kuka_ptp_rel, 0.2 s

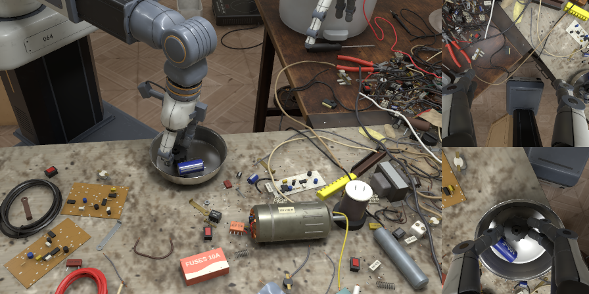R joints 1 88 109 -2 -96 -108, 546 -187 37, -14 -4 -99, -30 95 0, 39, tips 0 -28 145, 12 27 146, -12 29 147. L joints -2 104 212 0 -104 92, 664 152 206, 0 0 -100, 0 -100 0, 126, tips 0 75 145, 12 -74 147, -12 -74 147. Torso joints 475. Camera 970 -624 617, -43 59 -69, 79 61 4

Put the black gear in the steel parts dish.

R: PTP_REL {A1 0.08, A2 -0.28, A3 0.0, A4 -0.01, A5 0.28, A6 -0.07}
R: GRIP(24.0)
R: SET_thumb({thumb_x 0.0, thumb_y -9.4, thumb_z 2.6})
R: SET_index({index_x 0.0, index_y 6.6, index_z 1.0})
R: SET_middle({middle_x 0.0, middle_y 7.7, middle_z 1.2})
